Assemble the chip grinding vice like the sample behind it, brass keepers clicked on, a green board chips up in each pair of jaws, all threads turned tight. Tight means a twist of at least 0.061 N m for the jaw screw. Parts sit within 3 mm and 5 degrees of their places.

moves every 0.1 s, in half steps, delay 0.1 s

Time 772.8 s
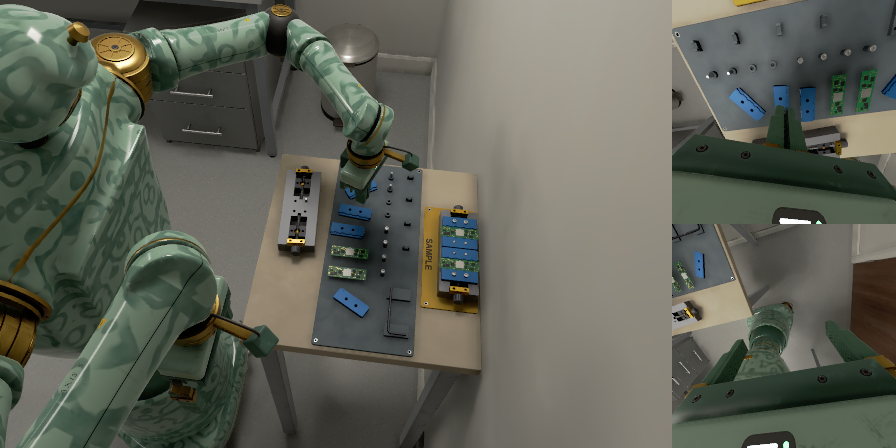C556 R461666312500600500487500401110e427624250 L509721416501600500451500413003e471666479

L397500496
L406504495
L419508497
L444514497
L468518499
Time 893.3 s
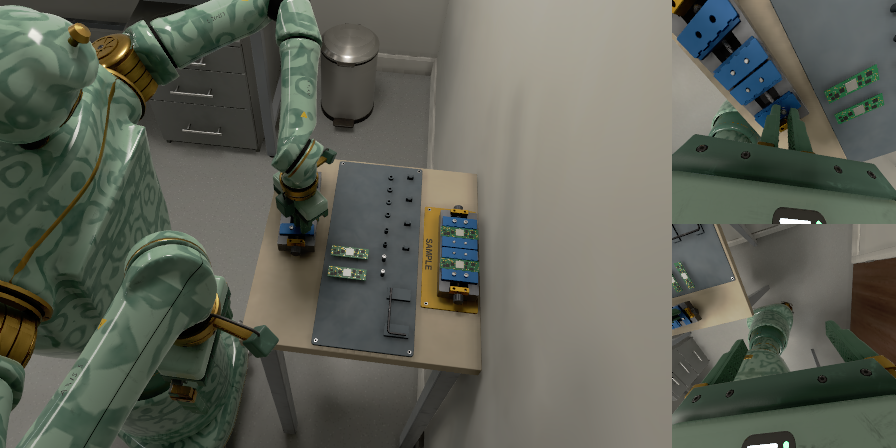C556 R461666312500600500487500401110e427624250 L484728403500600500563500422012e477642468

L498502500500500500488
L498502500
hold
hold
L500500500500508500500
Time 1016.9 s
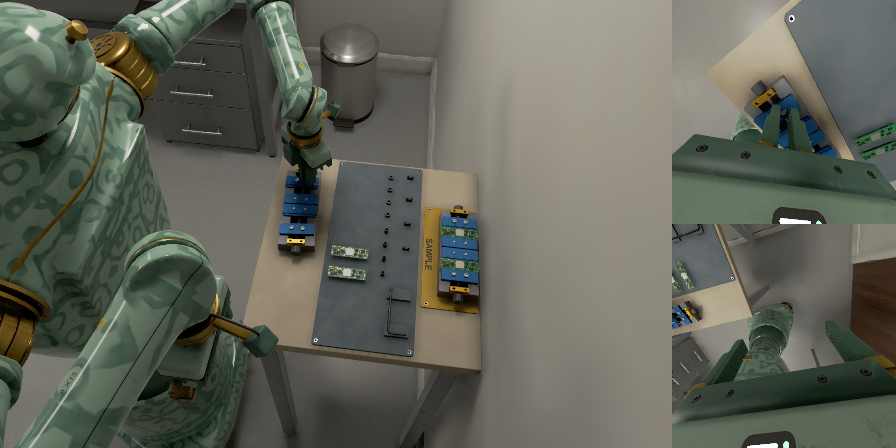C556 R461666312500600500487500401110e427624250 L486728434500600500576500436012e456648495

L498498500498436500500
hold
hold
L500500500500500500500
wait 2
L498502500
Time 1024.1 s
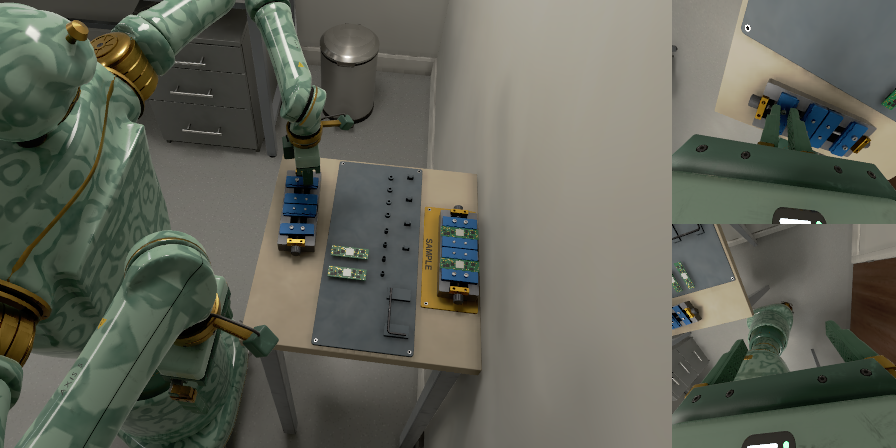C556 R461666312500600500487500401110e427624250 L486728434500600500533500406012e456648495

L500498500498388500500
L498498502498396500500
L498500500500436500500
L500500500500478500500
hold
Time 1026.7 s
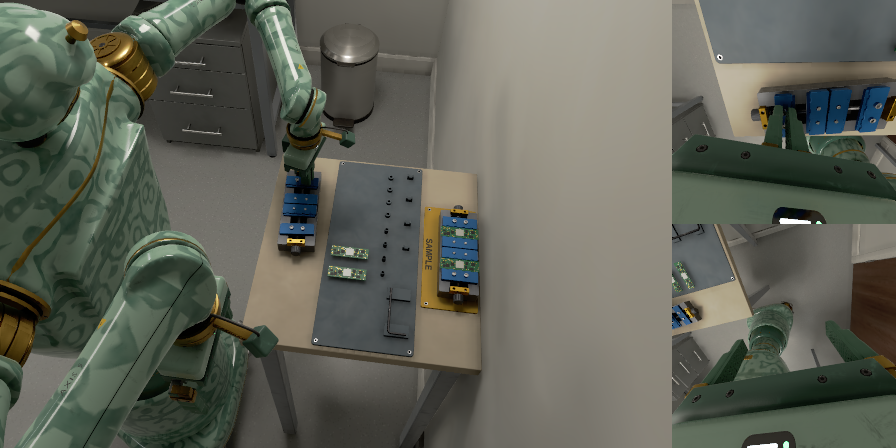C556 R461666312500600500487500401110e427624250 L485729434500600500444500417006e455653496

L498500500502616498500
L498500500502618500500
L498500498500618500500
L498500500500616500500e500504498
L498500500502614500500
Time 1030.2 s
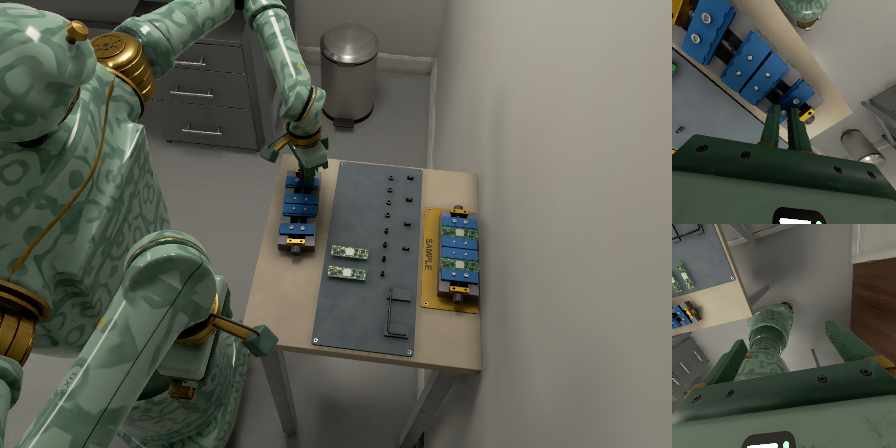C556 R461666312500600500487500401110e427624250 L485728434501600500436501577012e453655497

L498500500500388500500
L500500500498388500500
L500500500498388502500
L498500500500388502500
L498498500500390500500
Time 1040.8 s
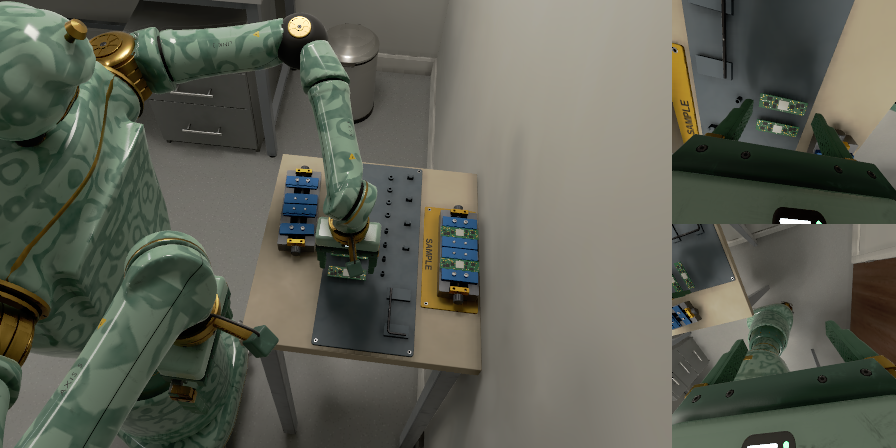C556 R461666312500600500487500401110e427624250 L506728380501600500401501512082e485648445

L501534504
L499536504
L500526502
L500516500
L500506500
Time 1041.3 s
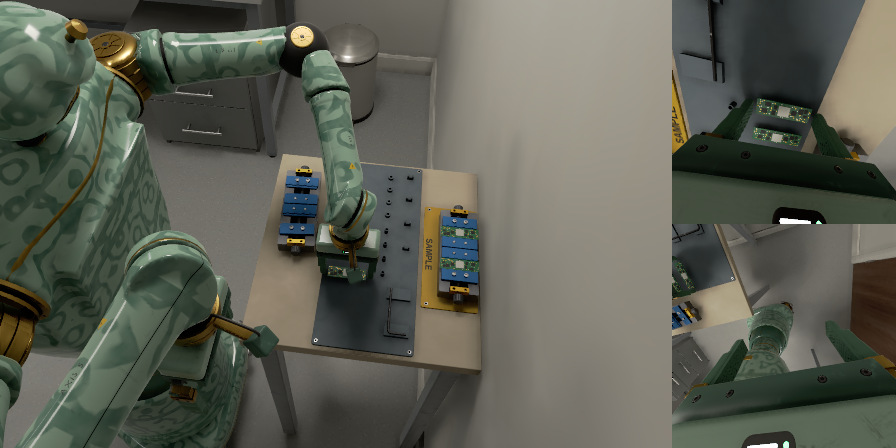C556 R461666312500600500487500401110e427624250 L506735381500600500401500512082e485653445

hold
hold
L500498500500500500491
hold
L498500500
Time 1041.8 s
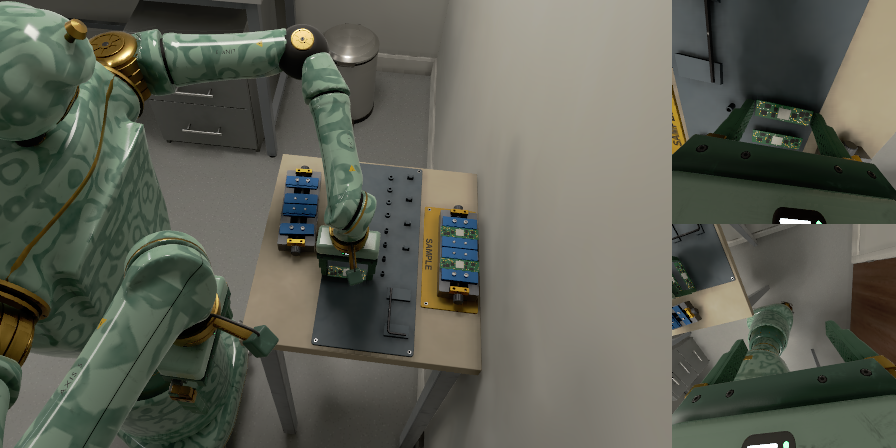C556 R461666312500600500487500401110e427624250 L507736381501600500401501512075e485654445

hold
L498496500
L500482500
L500464502
L495446507
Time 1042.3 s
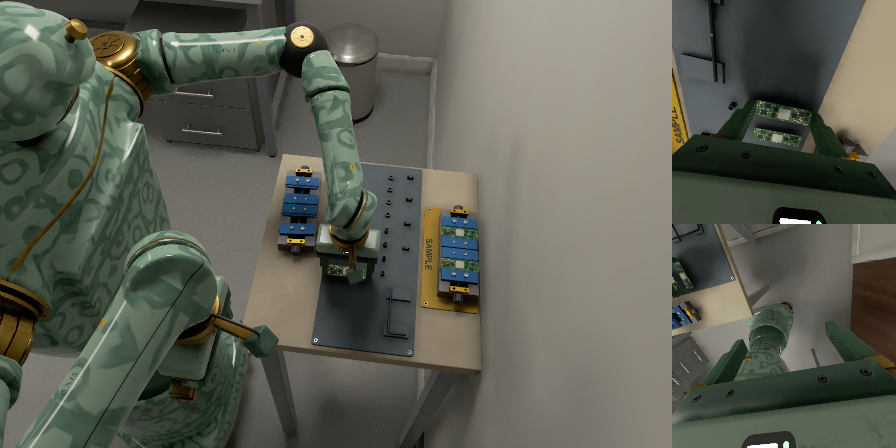C556 R461666312500600500487500401110e427624250 L506732381501600500401501512075e485651446

L483440518500498500500
L463456539e487460544
L446476562500496502500e480468566
L434490575500494502500
L429496580500492500500
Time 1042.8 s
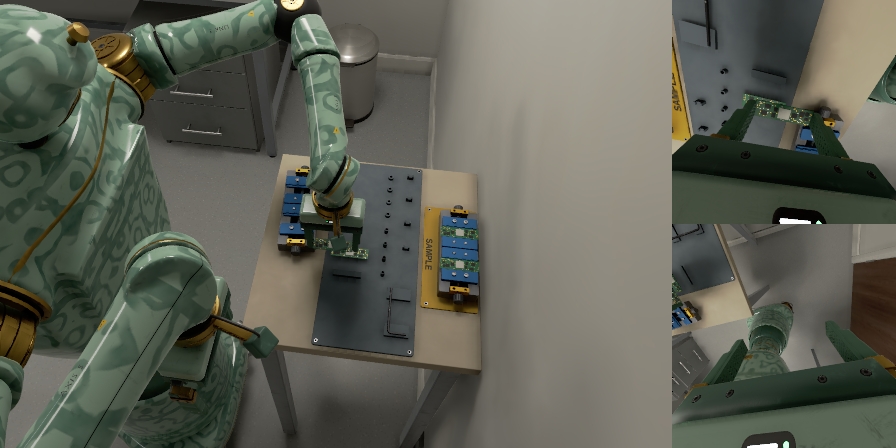C556 R461666312500600500487500401110e427624250 L496722394501600500400501509075e480642460

L429502578500494500500
L438506569500496502500
L456514548502496502500
L473520528
L488518512
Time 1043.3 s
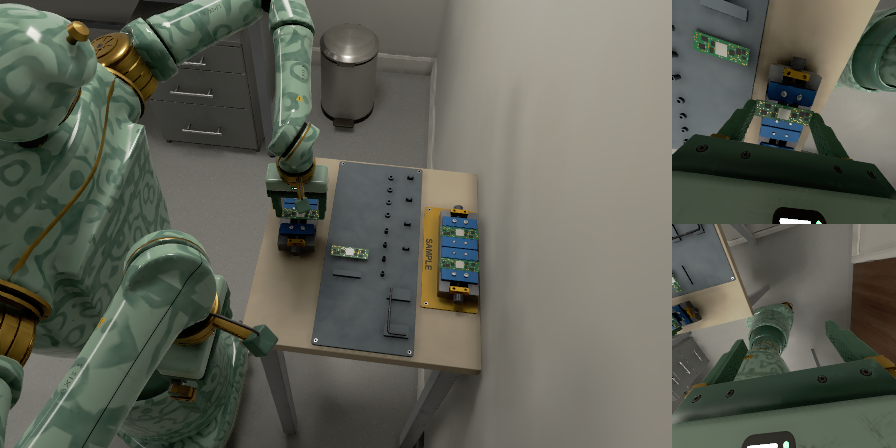C556 R461666312500600500487500401110e427624250 L482725409501600500400501505075e472643476

L495514503
L498508500
L500504500
L500502500
hold
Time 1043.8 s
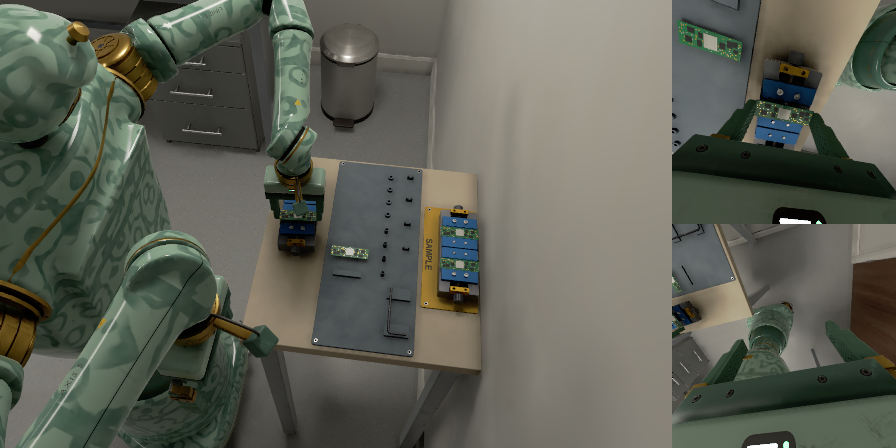C556 R461666312500600500487500401110e427624250 L481727410500600500400500505075e473644476

hold
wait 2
L500500502506500499500
L499504504516502499500
L499508504522502499500
L500508502520500499500
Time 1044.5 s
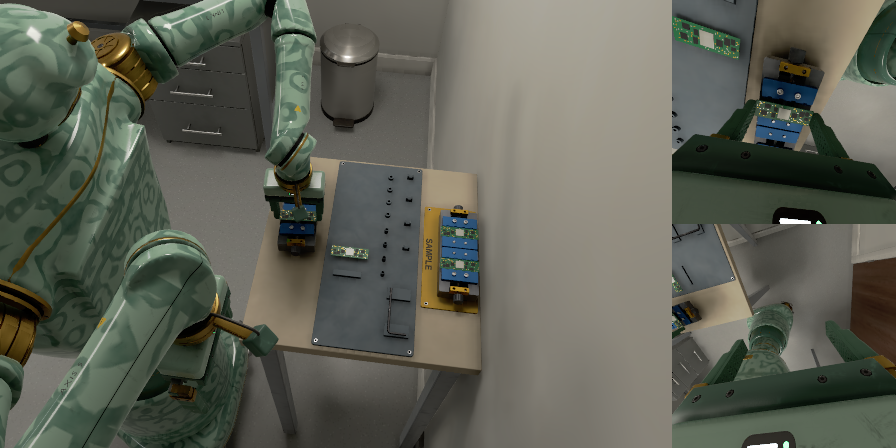C556 R461666312500600500487500401110e427624250 L481729410501599510400500506075e476643470

L498506500514500500500
L498504500
L498504500
L498504500
hold
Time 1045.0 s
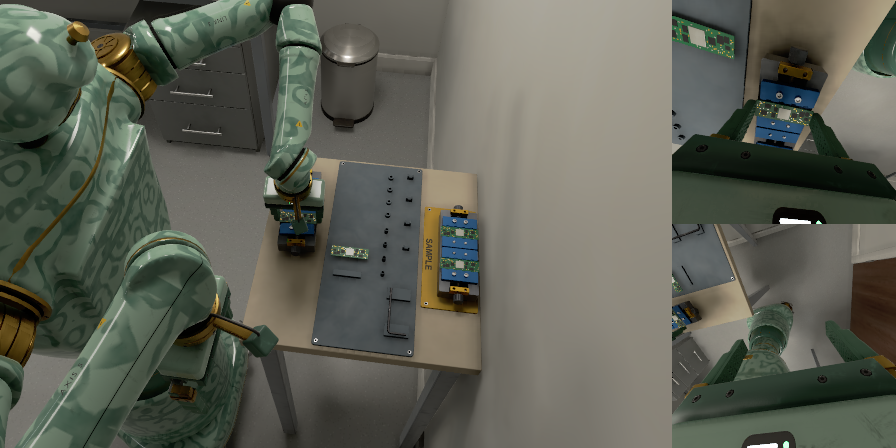C556 R461666312500600500487500401110e427624250 L481730410501599517400500506075e478642465

L498500498
L501500496498500500500
L500500498492500501500
L500500500486500500500
L500500500484500499500
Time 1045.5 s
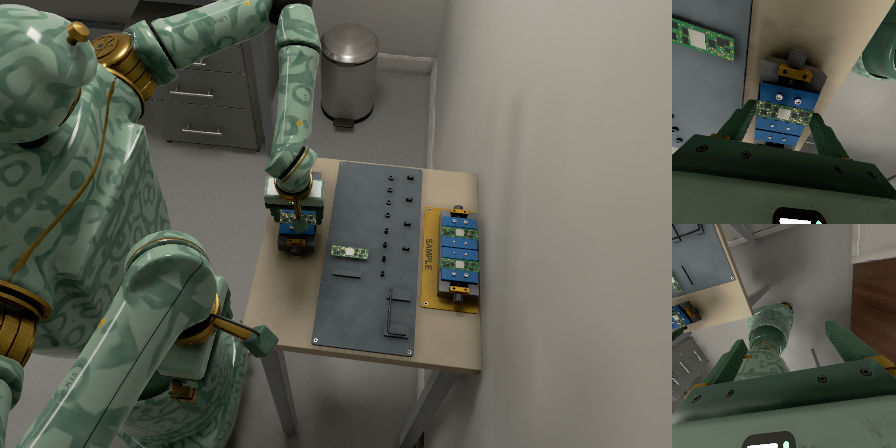C556 R461666312500600500487500401110e427624250 L482730410501599511400500506075e477644469

L498500500486500500500
L498502500488500500500
L498502500492500501500
hold
L500500500
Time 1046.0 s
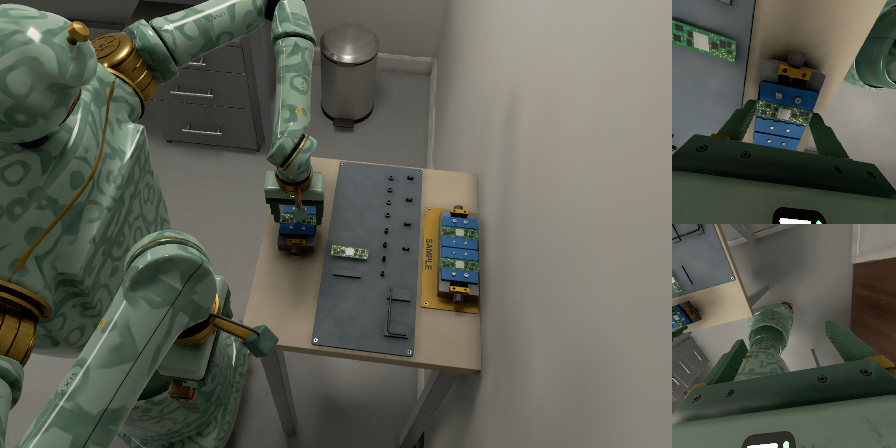C556 R461666312500600500487500401110e427624250 L481731410500600502400500506075e474646475

hold
hold
L500500502498500500505
hold
hold
hold
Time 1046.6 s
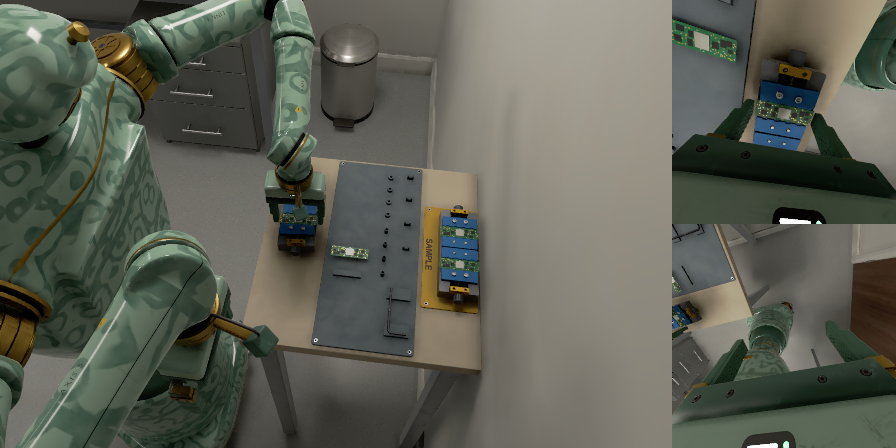C556 R461666312500600500487500401110e427624250 L481731410501600501400501506080e473647475

L498498500
L498494500
L500490500
L505478497
L511466492
L532468479500502500500
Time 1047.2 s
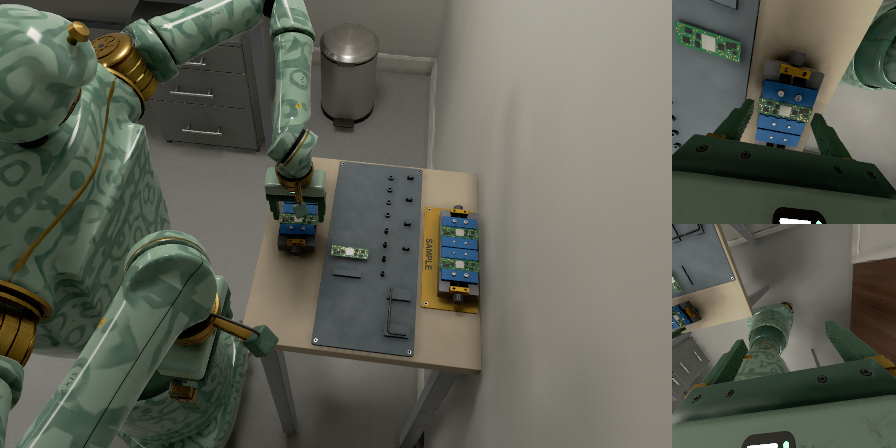C556 R461666312500600500487500401110e427624250 L483726409501600501400501506080e473644475

L554478466500504500500
L572490455500506500500
L579498450500506500500
L574502453498506500500
L563508459
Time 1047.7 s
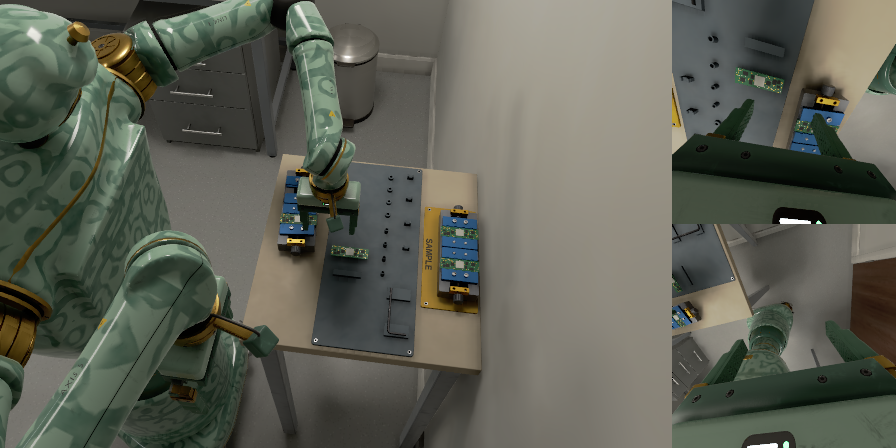C556 R461666312500600500487500401110e427624250 L501724397500600500401500511080e480644462

L543514472498502498500
L525518486
L509516493
L502512498500500500500
L500508500
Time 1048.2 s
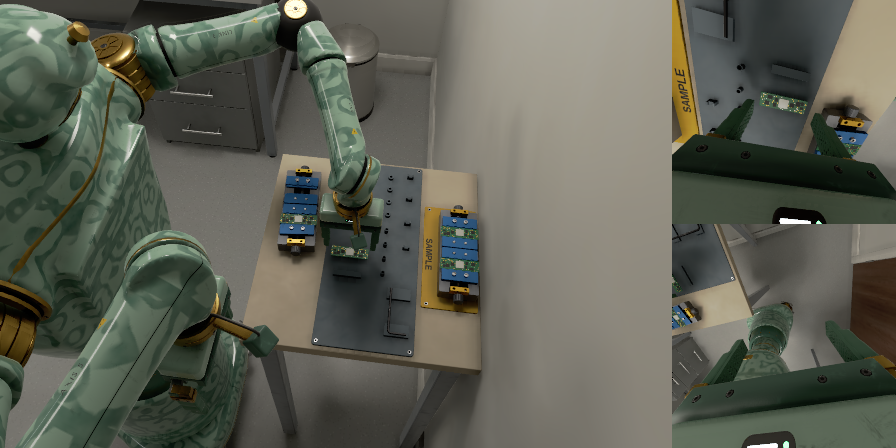C556 R461666312500600500487500401110e427624250 L508728393500600500401500512080e482648456

hold
L498502502
hold
hold
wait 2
L500516500
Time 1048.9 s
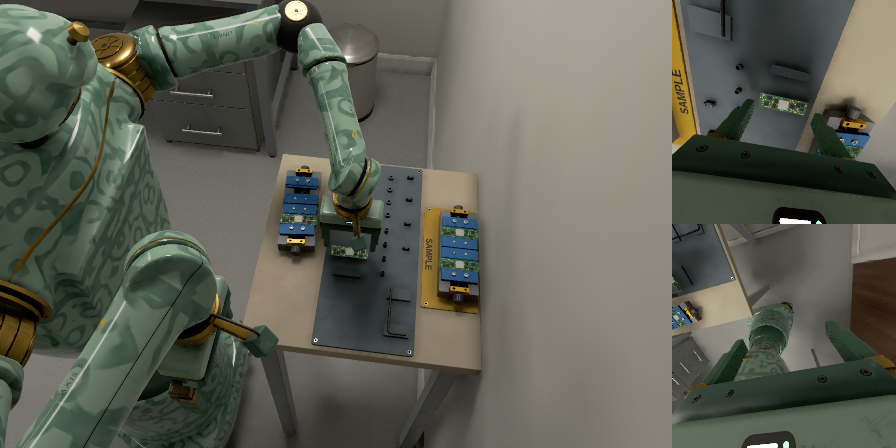C556 R461666312500600500487500401110e427624250 L508728393500600500401500512080e482649456

L500530502
L500532502
L498526502
L498516500
L500506500
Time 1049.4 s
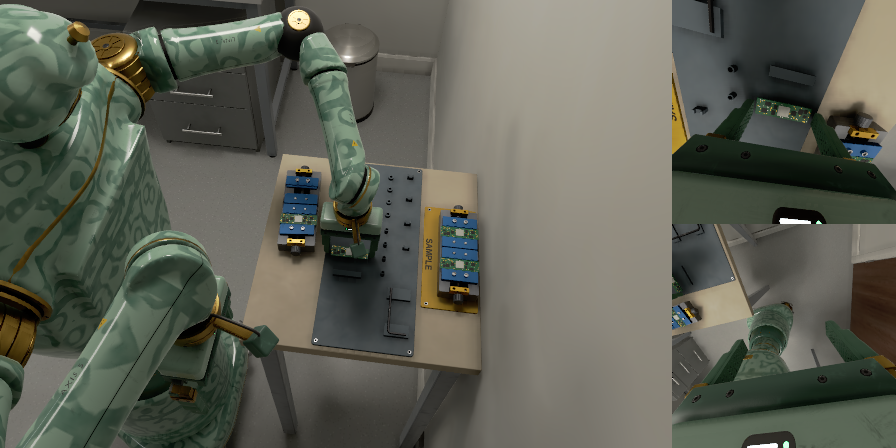C556 R461666312500600500487500401110e427624250 L508735393500600500401500512080e483653456

hold
hold
L498498502500500498492
hold
L500500500500500500500
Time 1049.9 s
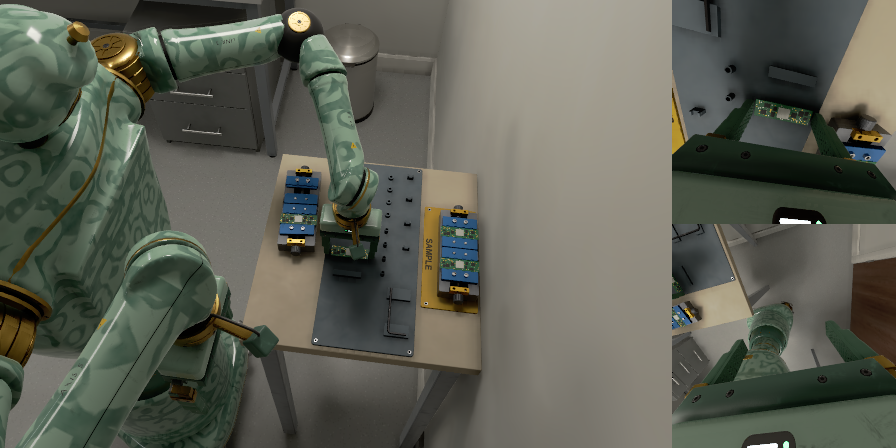C556 R461666312500600500487500401110e427624250 L508736393501600500401501512075e483653456

L500500500e501496494
L498498500e501494494
L498484500e497486504
L500468502
L497450506
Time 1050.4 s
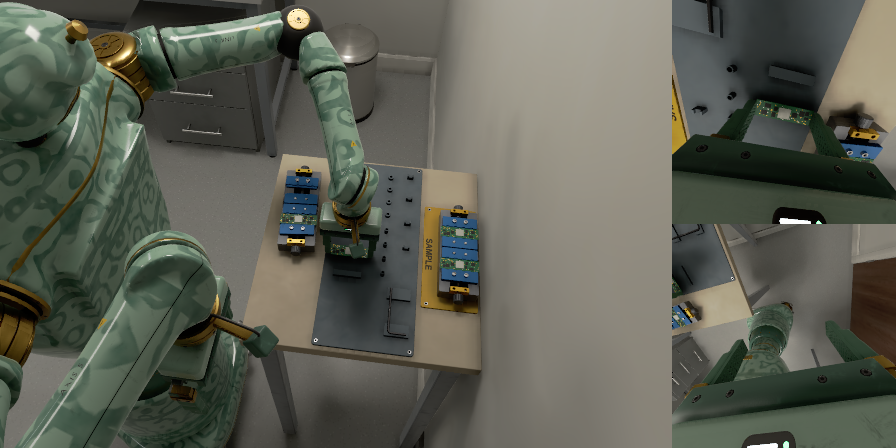C556 R461666312500600500487500401110e427624250 L508732393500600500401500512075e483650456

L490442513
L475454532500498500500
L459472554
L448486571500496500500
L443494578500494502500
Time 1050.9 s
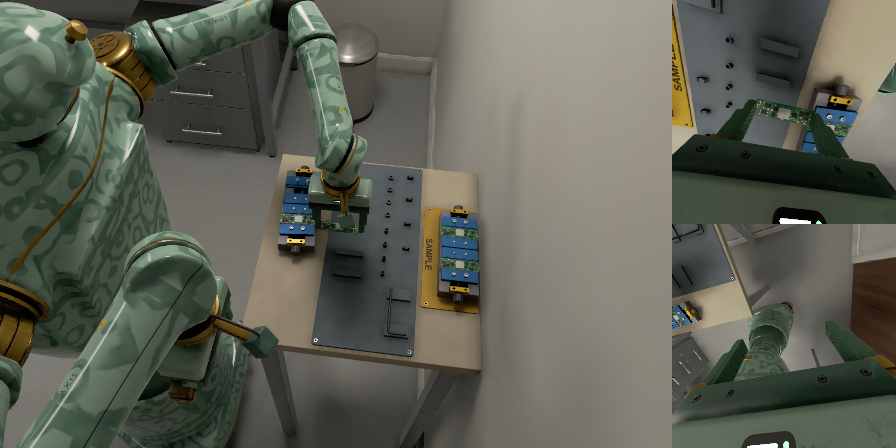C556 R461666312500600500487500401110e427624250 L499722404501600499400501510075e476643469

L441498580502494502500
L441502580502494502500
L444504574
L451508567502498500500
L466514547502498500500
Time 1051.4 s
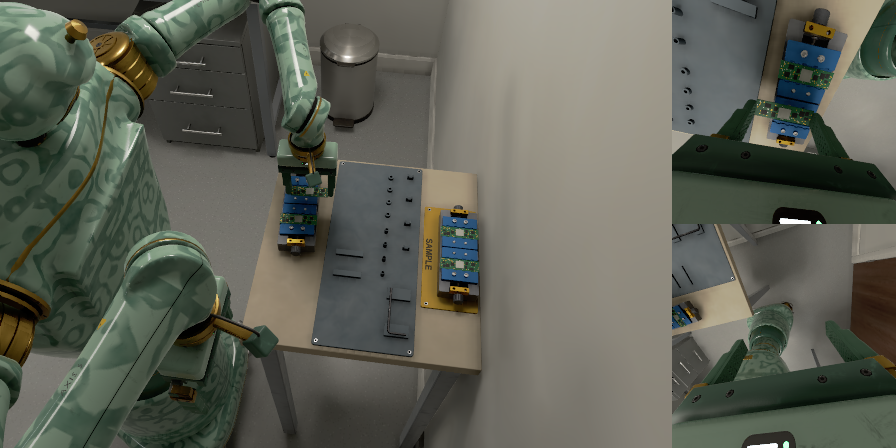C556 R461666312500600500487500401110e427624250 L485723425501600500400501506075e461645490

L480520525
L492518511
L497512504
L498508502
L498504500
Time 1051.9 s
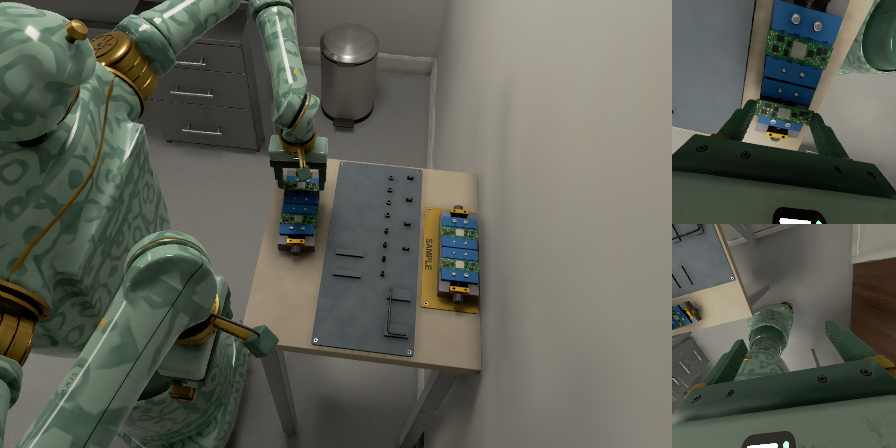C556 R461666312500600500487500401110e427624250 L482727428500600500400500505075e458648493

hold
hold
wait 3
L500502498496500499500
L501506496488500500500
L499506496484500499500
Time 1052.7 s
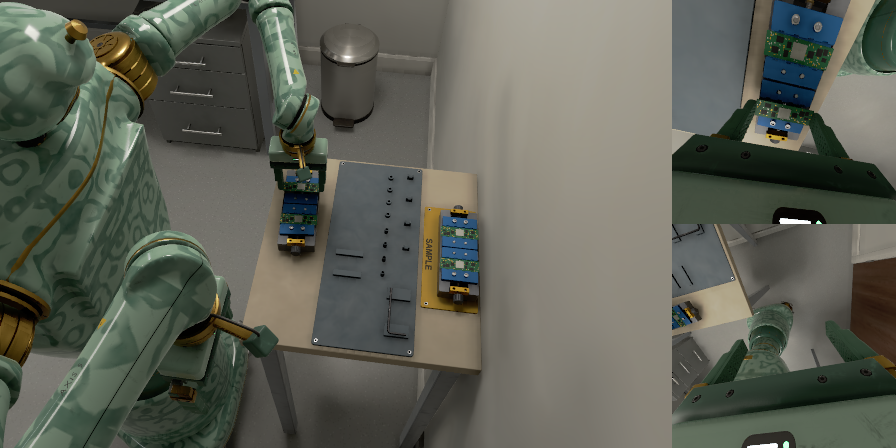C556 R461666312500600500487500401110e427624250 L482728428500600496400500505075e457649494

L498506498482500499500
L500506500486500500500
L500506502492500501500
L500504500
L500502500
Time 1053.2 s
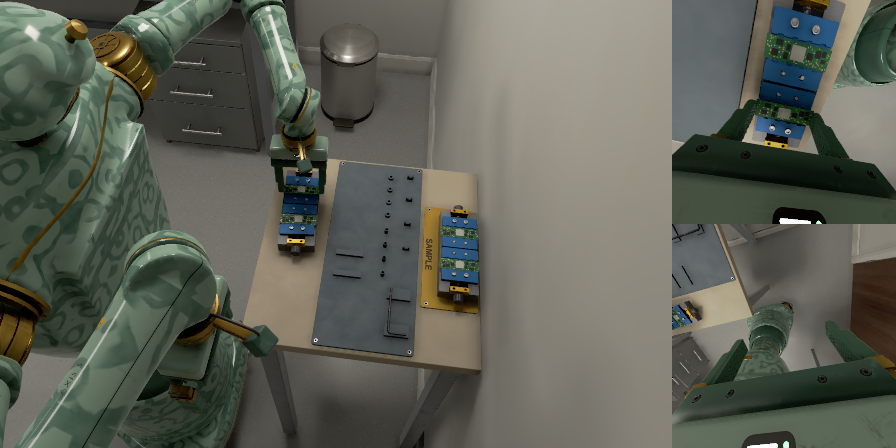C556 R461666312500600500487500401110e427624250 L482730428500599486400501505075e453652497

L500502502
L499500504
L499500506504500501500
L499500504510500500500
L500500500512500498500
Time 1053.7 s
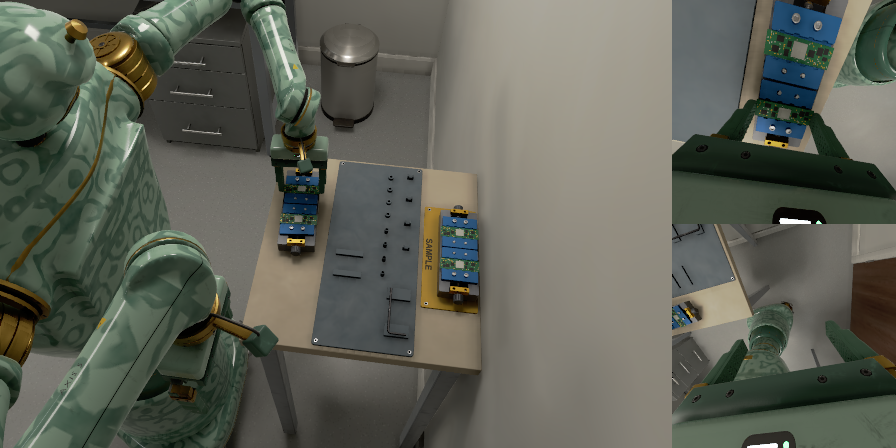C556 R461666312500600500487500401110e427624250 L482730428500599489400500505075e454652497

L500500500514500498500
L498502500514500500500e528484476
L498502498514500500500
L500500500510500500500
L500500500
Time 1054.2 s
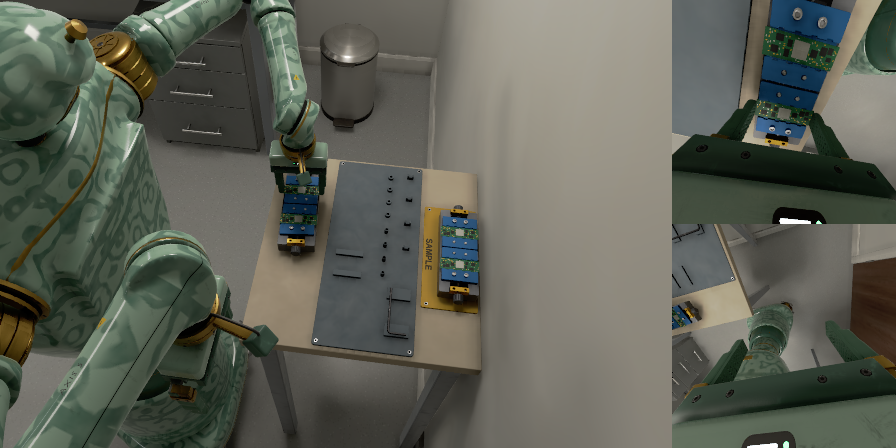C556 R461666312500600500487500401110e427624250 L483731428501600501400501505075e460649491

hold
hold
L498500500
hold
hold
L500500500500500500506
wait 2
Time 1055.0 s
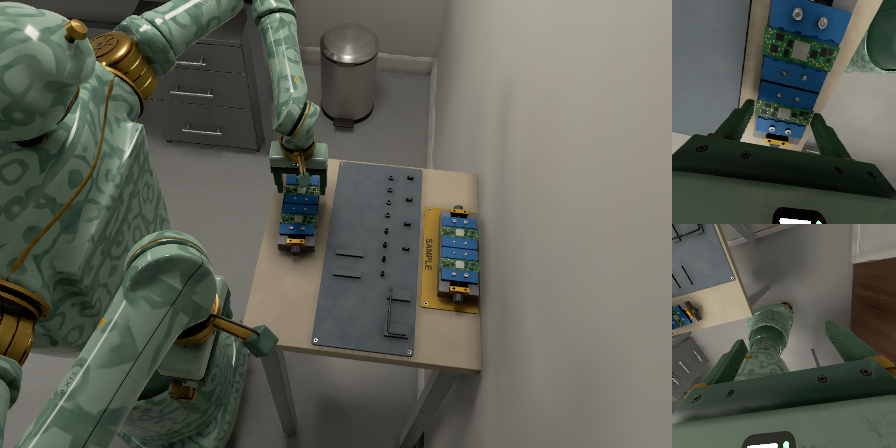C556 R461666312500600500487500401110e427624250 L483731428500600502400500505081e460649491

hold
L498498500
L498494500
L500480500
L500462500
L501442506500500500529
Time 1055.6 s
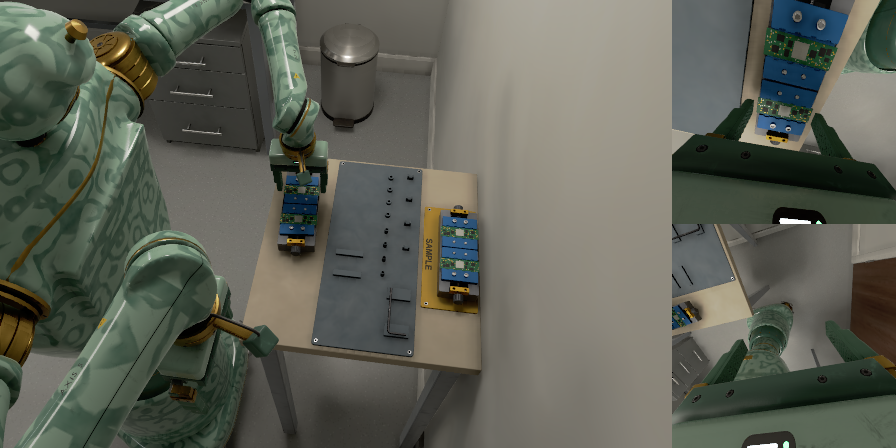C556 R461666312500600500487500401110e427624250 L483726428501600502400501505081e459647492

L503422519
L506418539
L508428564
L510440580
L512446591
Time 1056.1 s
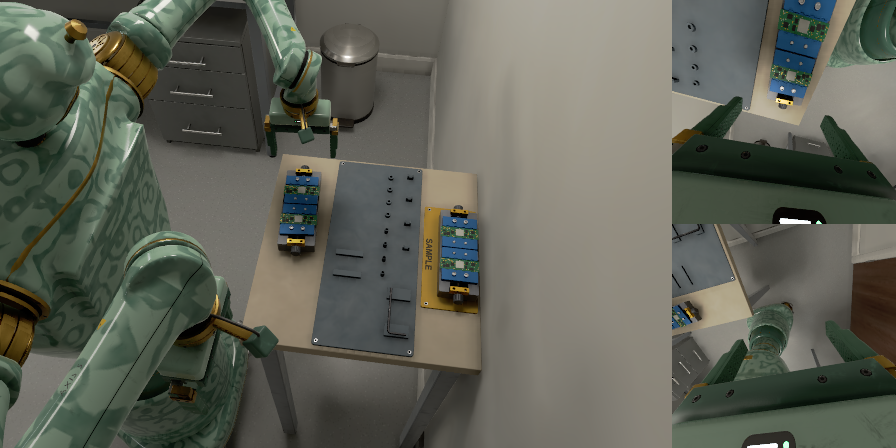C556 R461666312500600500487500401110e427624250 L484707441501600501400501505110e445643501

L512452589502498500500
L512460581
L508468562
L506478541
L502488523
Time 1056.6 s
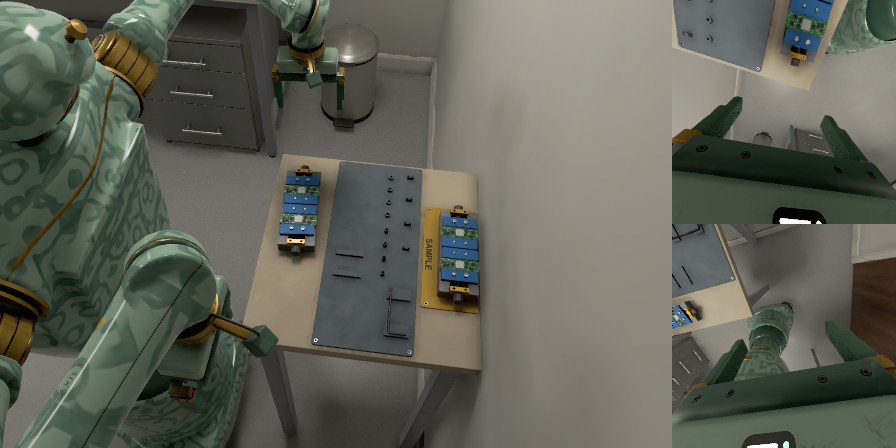C556 R461666312500600500487500401110e427624250 L487697460501600501400501505110e432648507

L501496508
hold
hold
hold
hold
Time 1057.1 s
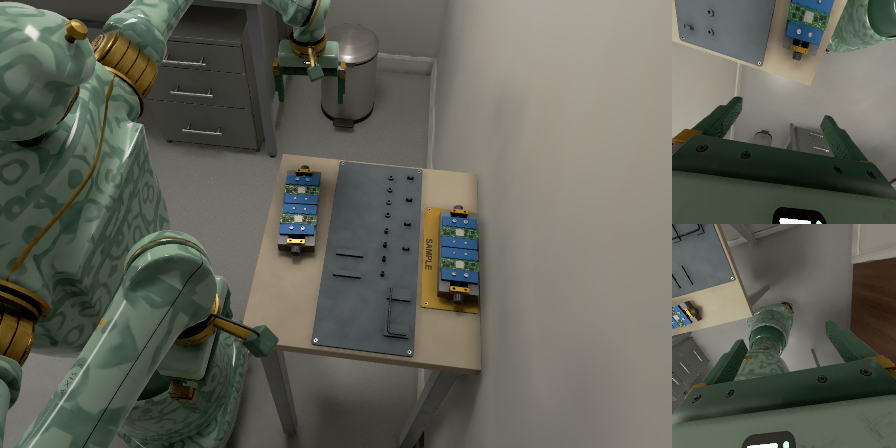C556 R461666312500600500487500401110e427624250 L487696461501600502400501505110e432648507

hold
hold
hold
hold
hold
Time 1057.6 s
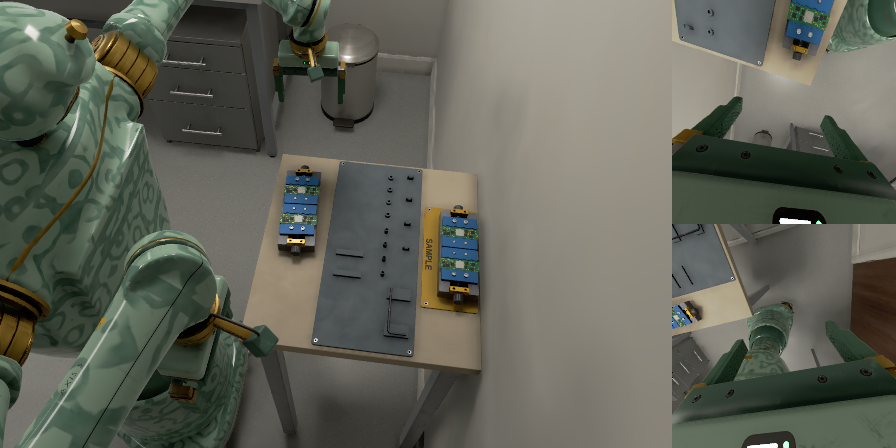C556 R461666312500600500487500401110e427624250 L487696461501600502400501505110e432648507

done
